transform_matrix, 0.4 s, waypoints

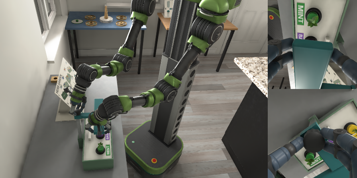R 700 -73 1102, 7 -15 -99, -92 -39 -1, 23, tips 0 -20 144, 12 20 146, -12 21 146. L 675 82 1064, -13 -16 -98, 80 -59 0, 50, tips 0 33 145, 12 -33 146, -12 -34 146. Base. Camera 1056 655 1916, -56 -52 -64, -72 70 6
right matrix: 0.382 -0.921 0.072 0.700 -0.908 -0.389 -0.155 -0.073 0.171 -0.006 -0.985 1.102; gripper: 0.023; thumb: 0.000 -0.020 0.144; index: 0.012 0.020 0.146; middle: -0.012 0.021 0.146
left matrix: 0.580 0.804 -0.127 0.675 0.787 -0.594 -0.165 0.082 -0.208 -0.005 -0.978 1.064; gripper: 0.050; thumb: 0.000 0.033 0.145; index: 0.012 -0.033 0.146; middle: -0.012 -0.034 0.146
base: 0.000 0.000 0.000

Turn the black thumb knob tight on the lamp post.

right matrix: 0.510 -0.856 0.085 0.697 -0.844 -0.517 -0.146 -0.072 0.169 0.003 -0.986 1.103; thumb: 0.000 -0.021 0.144; index: 0.012 0.021 0.146; middle: -0.012 0.022 0.146
left matrix: 0.580 0.805 -0.124 0.675 0.787 -0.594 -0.166 0.082 -0.208 -0.001 -0.978 1.064; gripper: 0.035; thumb: 0.000 0.020 0.142; index: 0.012 -0.022 0.143; middle: -0.012 -0.022 0.144
